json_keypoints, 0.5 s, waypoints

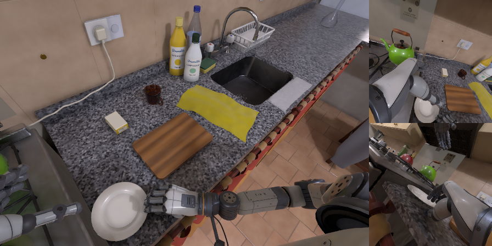R 355 52 26, 53 52 -66, 47 47 75, 25, tips 15 28 124, 21 67 125, 4 67 125, -12 68 122, -27 70 109. L 416 189 320, 28 -75 -60, -93 -36 1, 96, tips 15 12 123, 21 -106 124, 4 -106 125, -13 -107 122, -28 -104 102. Camera 214 109 612, 44 -47 -77, -67 -74 7
{"right": {"points": [290.6, -10.7, 106.2, 344.1, 41.5, 9.8, 364.9, 62.6, 43.1], "thumb": [14.6, 27.7, 124.0], "index": [21.0, 67.3, 125.2], "middle": [4.0, 67.2, 125.3], "ring": [-12.5, 68.2, 121.8], "little": [-27.3, 70.3, 109.3]}, "left": {"points": [382.4, 278.8, 391.9, 362.1, 168.4, 320.0, 470.3, 210.0, 319.1], "thumb": [15.0, 12.0, 123.1], "index": [21.1, -105.6, 124.2], "middle": [4.0, -106.2, 125.3], "ring": [-12.6, -106.9, 121.5], "little": [-28.1, -104.4, 102.2]}}

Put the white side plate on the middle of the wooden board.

{"right": {"points": [293.5, -7.2, 99.9, 344.9, 43.6, 1.1, 368.2, 66.9, 37.4], "thumb": [15.3, 22.9, 124.9], "index": [21.0, 66.9, 125.3], "middle": [4.1, 67.0, 124.8], "ring": [-12.5, 68.1, 121.8], "little": [-27.2, 70.2, 109.3]}, "left": {"points": [382.5, 278.9, 391.9, 362.2, 168.5, 320.0, 470.4, 210.2, 319.1]}}
